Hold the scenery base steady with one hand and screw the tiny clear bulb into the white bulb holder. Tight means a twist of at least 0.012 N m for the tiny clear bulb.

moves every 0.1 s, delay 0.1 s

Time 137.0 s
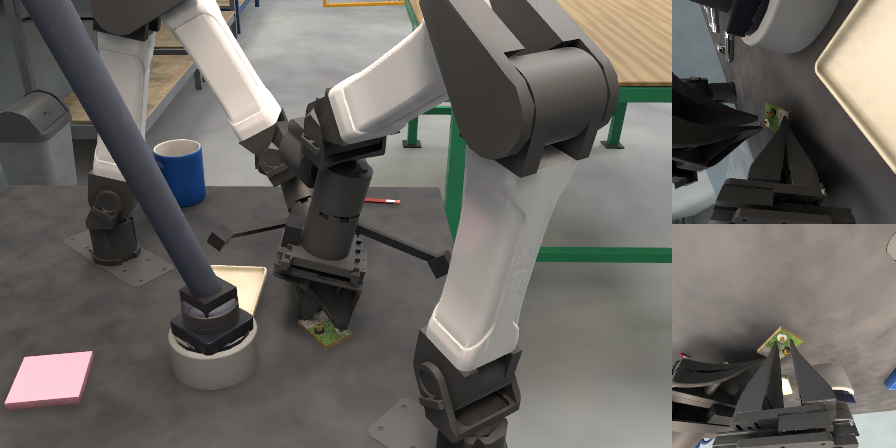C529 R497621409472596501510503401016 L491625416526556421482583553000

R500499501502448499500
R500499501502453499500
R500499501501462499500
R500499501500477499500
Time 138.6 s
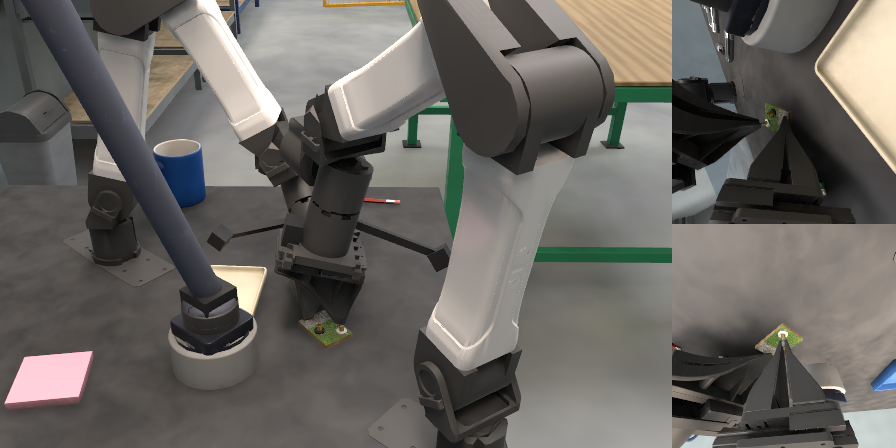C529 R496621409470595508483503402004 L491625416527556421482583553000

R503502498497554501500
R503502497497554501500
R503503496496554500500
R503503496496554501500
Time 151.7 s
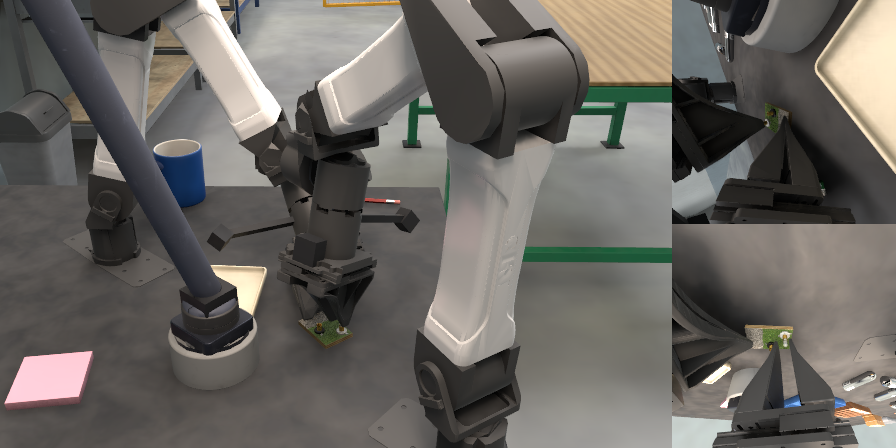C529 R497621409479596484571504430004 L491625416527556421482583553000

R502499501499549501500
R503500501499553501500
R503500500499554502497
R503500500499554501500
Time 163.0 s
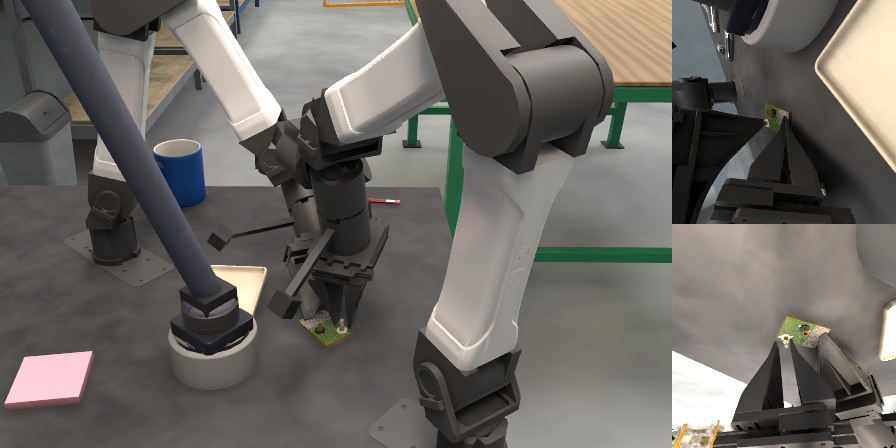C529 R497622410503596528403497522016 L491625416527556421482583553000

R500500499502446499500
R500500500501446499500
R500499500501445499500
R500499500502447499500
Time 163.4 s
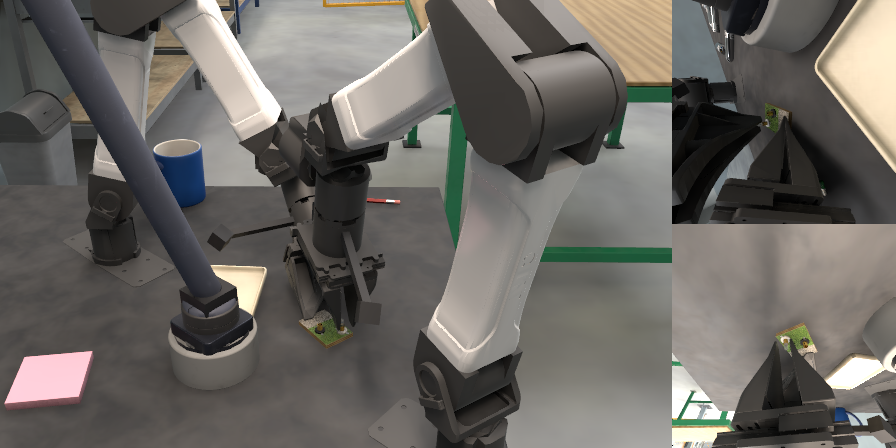C529 R498622409484595525414499449016 L491625416527556421482583553000

R499499500502446499500
R499499500502446498500
R499499500502446498500
R500499500501447498500
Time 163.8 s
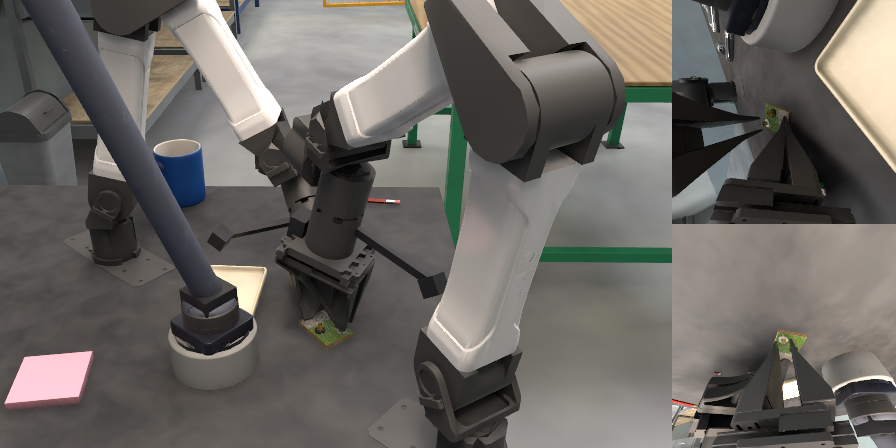C529 R498621409472595511472503404016 L491625416527556421482583553000

R500499500501446498500
R500499500501446499500
R499500500501447499500
R499500500501454499500
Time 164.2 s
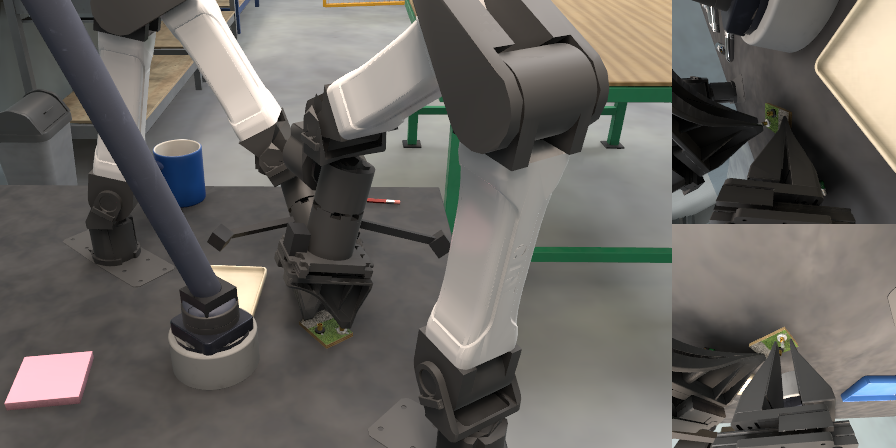C529 R498621409474596491545504411016 L491625416527556421482583553000

R500500501501463499500
R500499501501477499500
hold
hold
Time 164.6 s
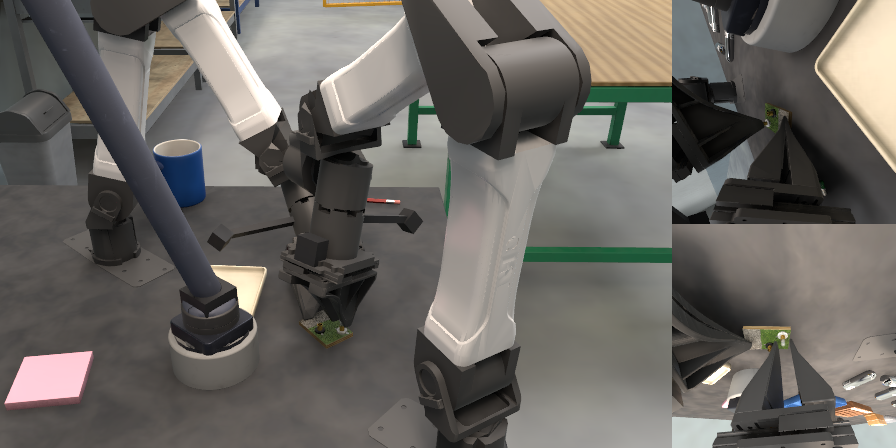C529 R497621409481597482579504439016 L491625416527556421482583553000

hold
R500500501500513500490
R500500501500528500500
R501501501499542501500
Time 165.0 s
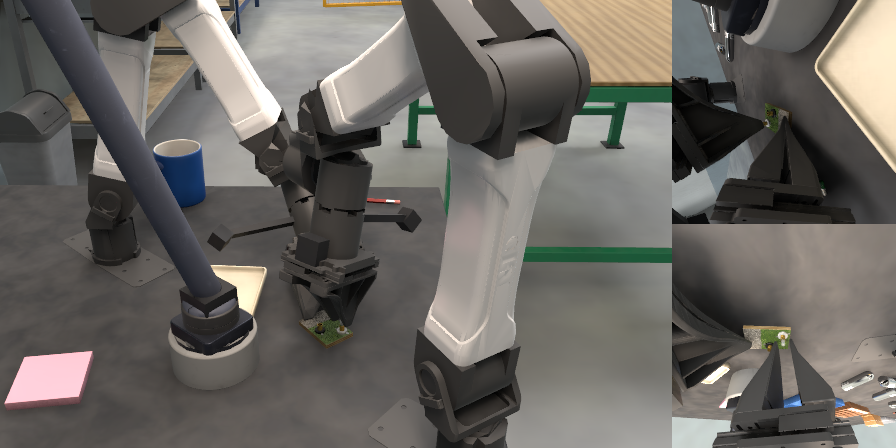C529 R497621409479597484572504430016 L491625416527556421482583553000

R501501499498550502500
R499500498498552503500
R499500498498553502500
R500500499498554502500
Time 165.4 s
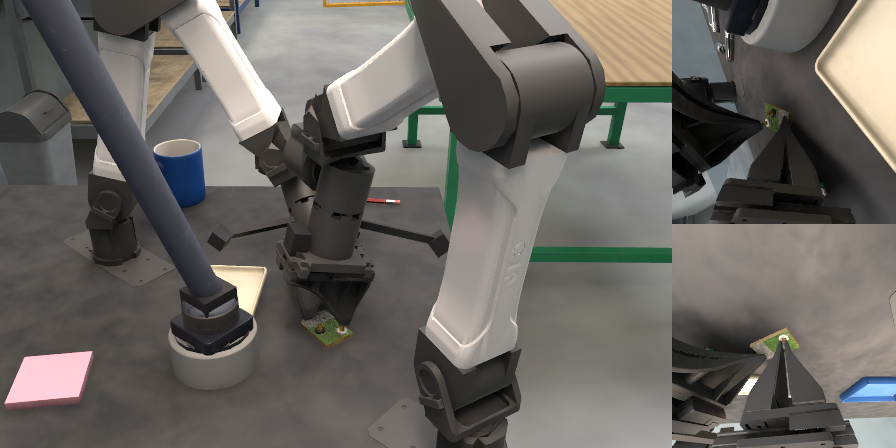C529 R498622409472596500512504401004 L491625416527556421482583553000

R500500499498554502500
R500500499499555502500
R500500500499554502500
R501501500498553501500
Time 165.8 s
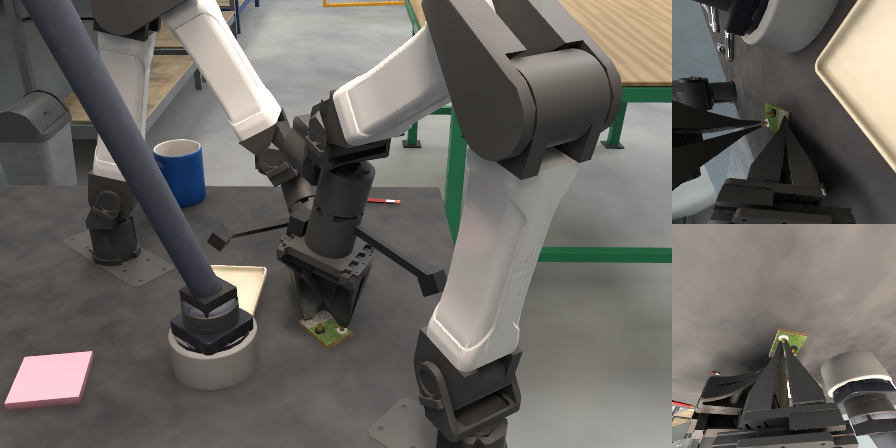C529 R497621409476595519440501420004 L491625416527556421482583553000

R501501500498554501500
R502501500499554501500
R502501499499555501500
R502501499498555501500
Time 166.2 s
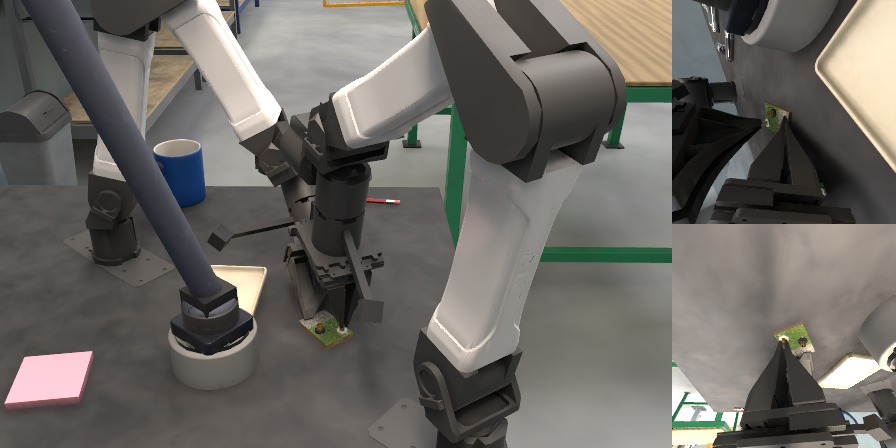C529 R497622409491595529402496483004 L491625416527556421482583553000

R502501499497552500500
R503501499497547500500
R503501499498537499500
R502501498499522499500
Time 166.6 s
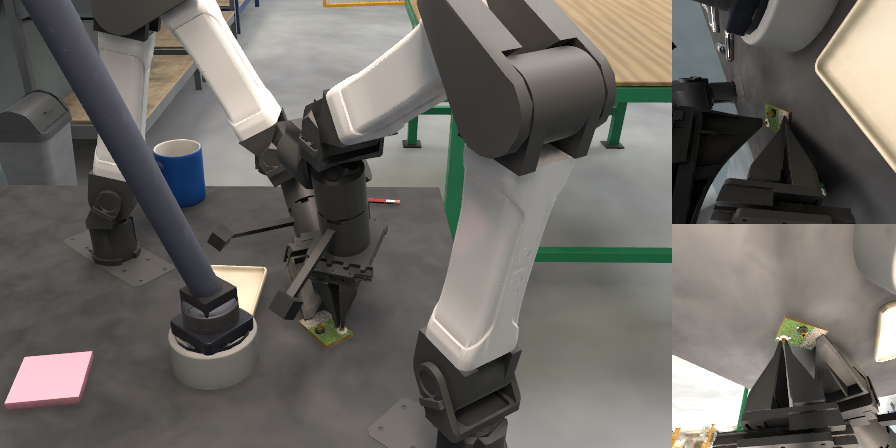C529 R497622410508596526413494549004 L491625416527556421482583553000

R503500498499509498500
hold
hold
R503500498500487498512
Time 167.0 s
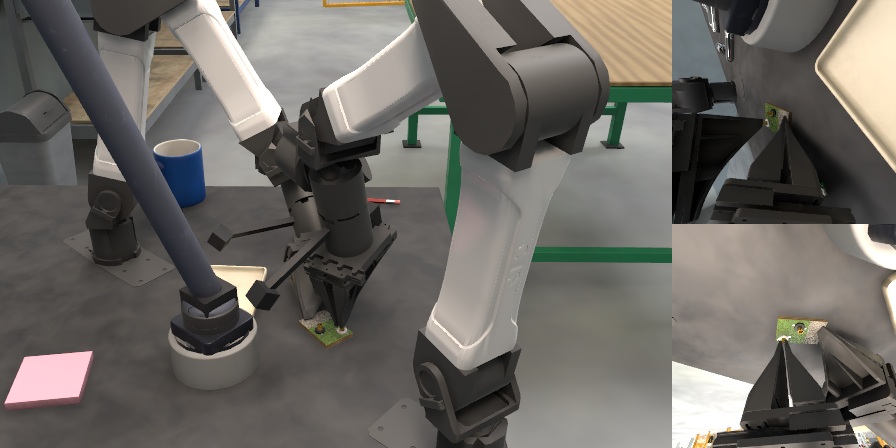C529 R497622410511596524421494560004 L491625416527556421482583553000

R503500498500472498500
R502501498501458497500
R501501498502451498500
R501500499502446498500
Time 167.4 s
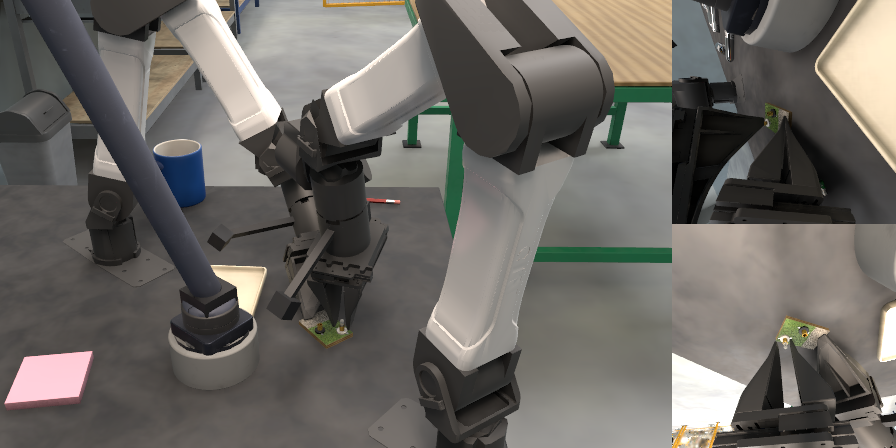C529 R497622409503596528403496523016 L491625416527556421482583553000

R500500499502445498500
R500500500501445498500
R500500500501446499500
R500499500501446499500
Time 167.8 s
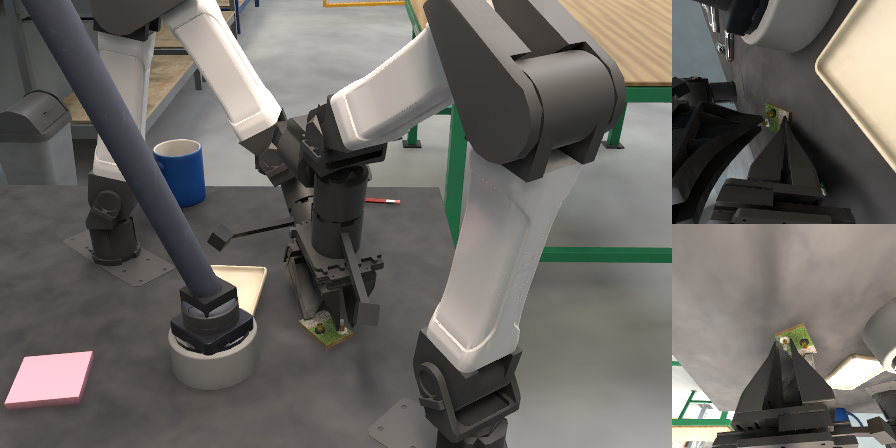C529 R497622409485596525414499450016 L491625416527556421482583553000

R500499500502446499500
R500499500502446499500
R499500500502446498500
R499499501501446498500
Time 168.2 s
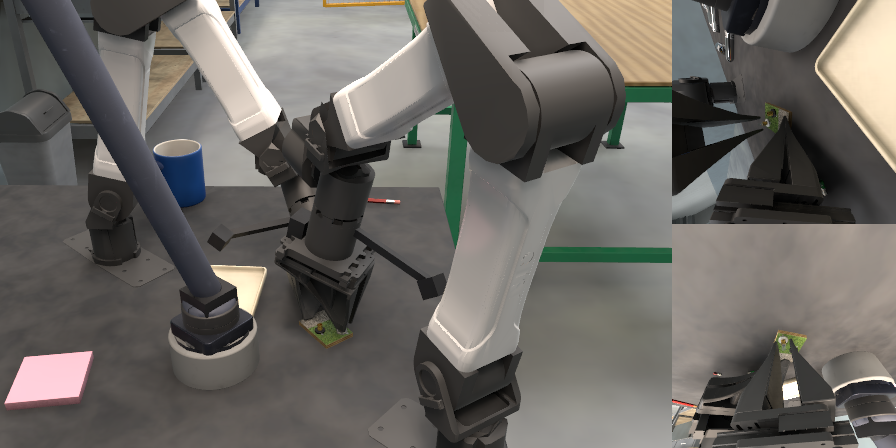C529 R497622409472595511472502404016 L491625416527556421482583553000

R500499501501447498500
R499499500501446499500
R500499500501448499500
R500499500501453499500
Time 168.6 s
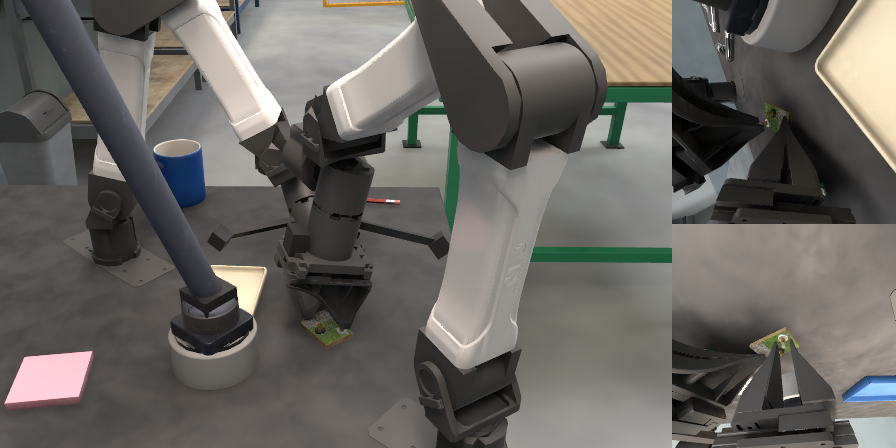C529 R497622409474596491545504411016 L491625416527556421482583553000

R500499500501462499500
R500499501501478499500
hold
hold
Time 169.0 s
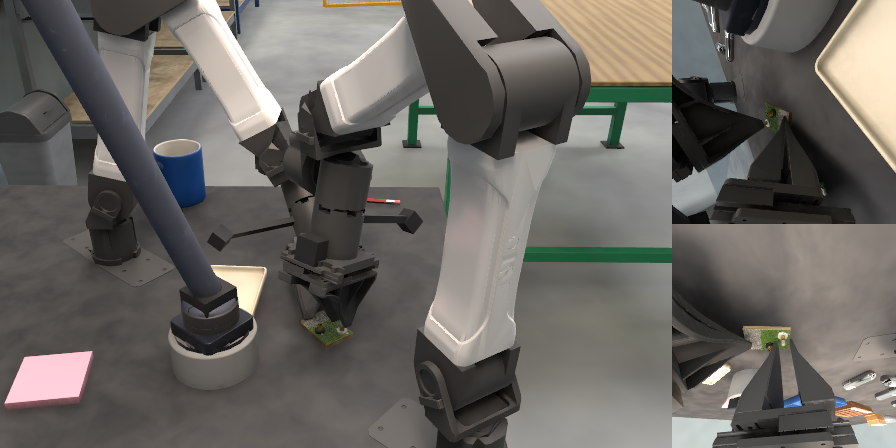C529 R497621409481597482579504439016 L491625416527556421482583553000

hold
R500500501500499500495
hold
R500500501500500499497
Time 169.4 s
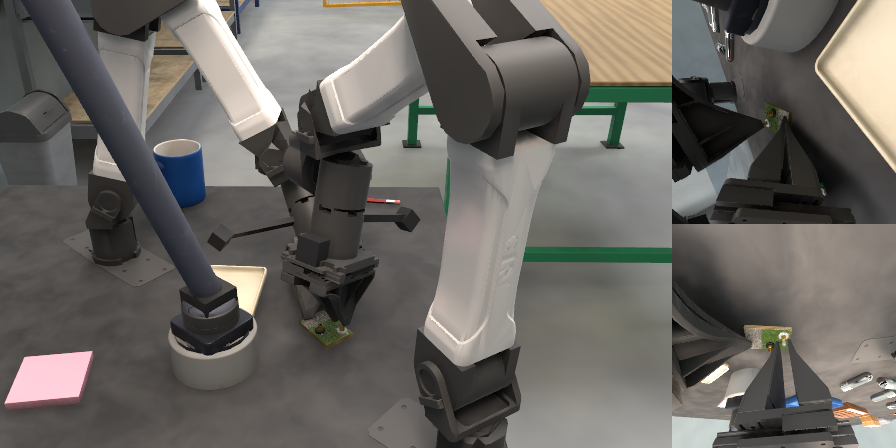C529 R497622409480596482579505439011 L491625416527556421482583553000

hold
R501500501500500500497
hold
hold
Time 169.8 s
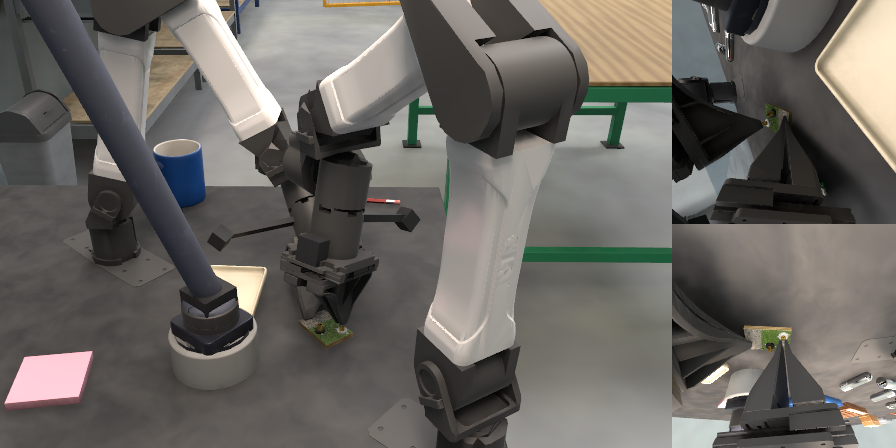C529 R497622409481596482579505439003 L491625416527556421482583553000

hold
R500500500500507500500
R500500500500520500500
R501500500499535501500
R502500500499545501500
R501501499498551501500
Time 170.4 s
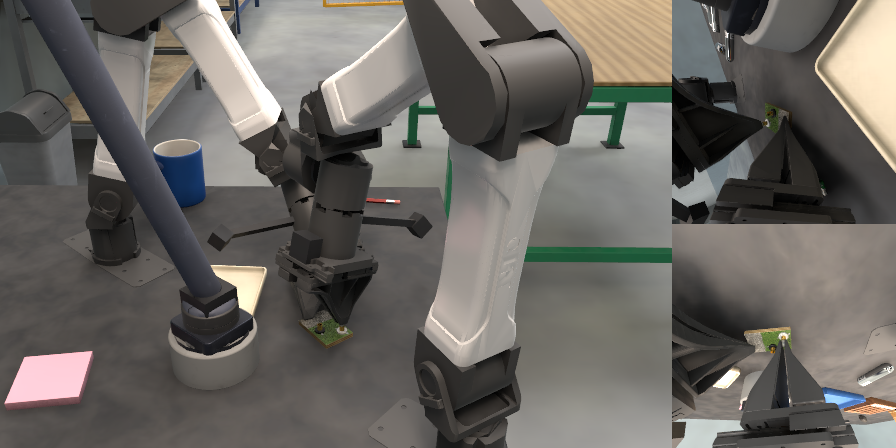C529 R497621409475596489554505416003 L491625416527556421482583553000

R502501499498554501500
R502502499498554501500
R502502499498554501500
R502503499498554501500
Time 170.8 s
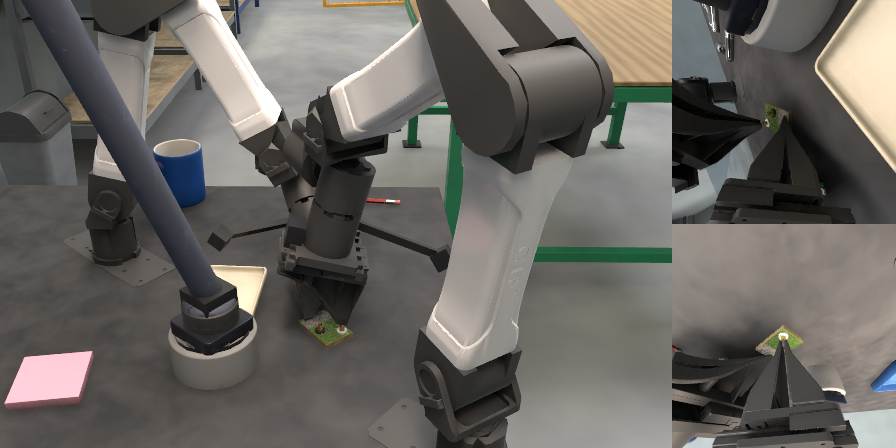C529 R497621410471595508484503401003 L491625416527556421482583553000

R503503499498555501500
R503503499497554501500
R502503499497555501500
R502504498498555500500
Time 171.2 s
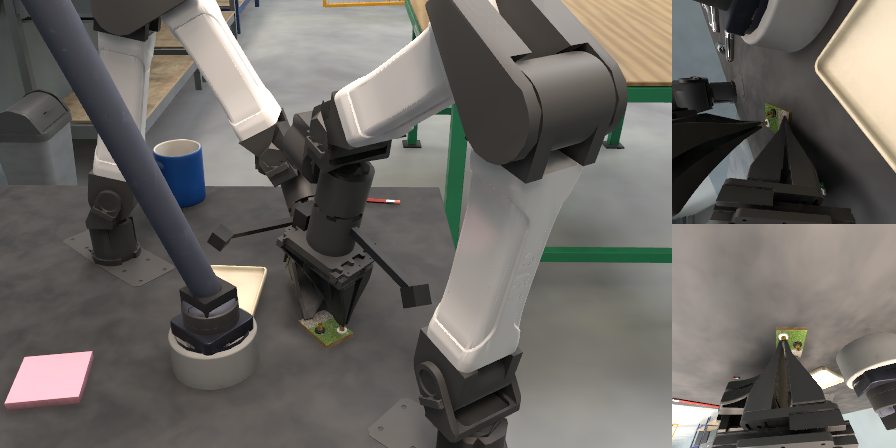C529 R497621410480595524420498439004 L491625416527556421482583553000

R503503498498554500500
R503503498497554501500
R503503498497554501500
R502503498497550500500
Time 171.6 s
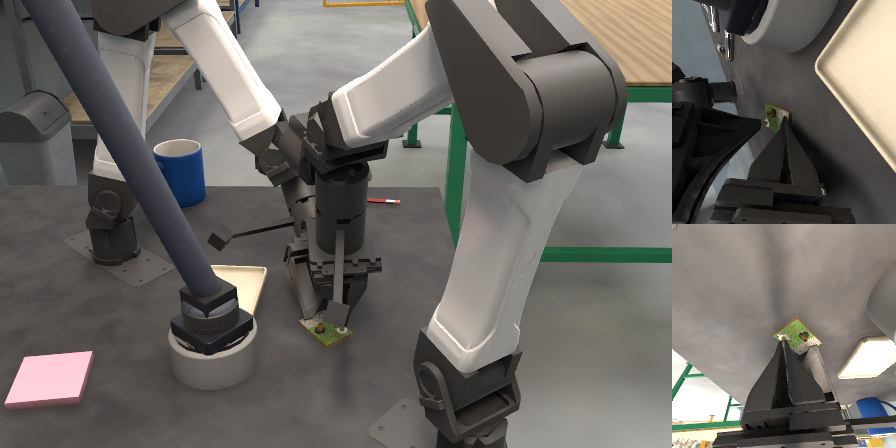C529 R497621410498596529401495510004 L491625416527556421482583553000

R502503498497544500500
R503502498498532499500
hold
R503502498499505498500
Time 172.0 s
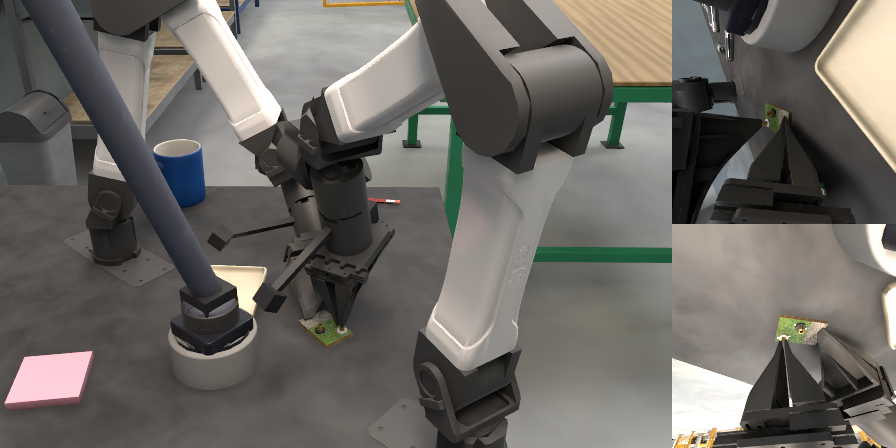C529 R497621410511596525419494559003 L491625416527556421482583553000

hold
hold
R503502498499501499518
hold
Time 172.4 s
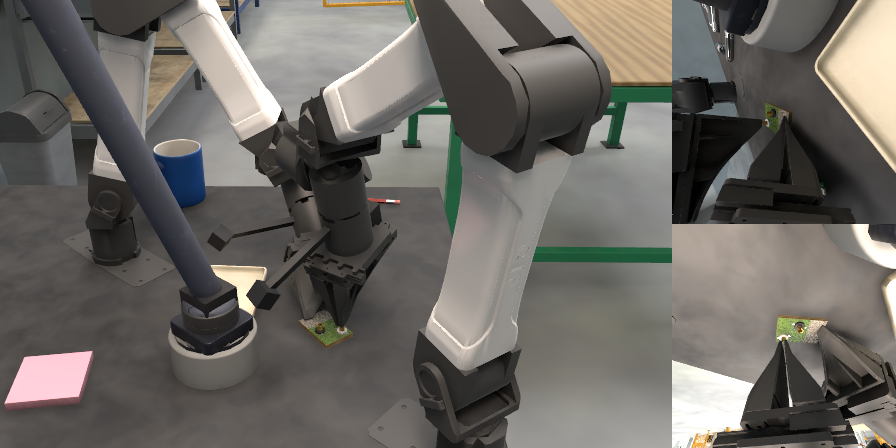C529 R497621410511596525420494560004 L491625416527556421482583553000

R502502498
hold
hold
hold
R502495498 L490525510510497507500
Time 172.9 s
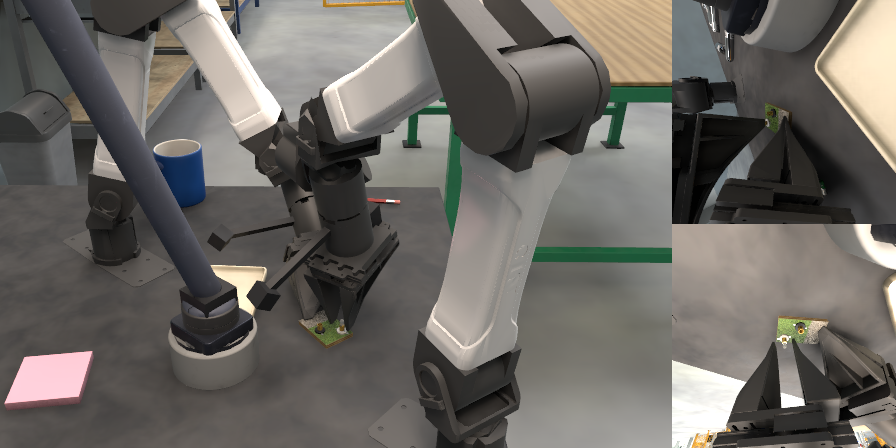C529 R497622410511596525420494560021 L491625416527556421482583553000

R502487498 L494515506507498505500
R502477498 L498505504503499502500
R501470498 L502496501500500500500
R501466497 L501490499500500500500
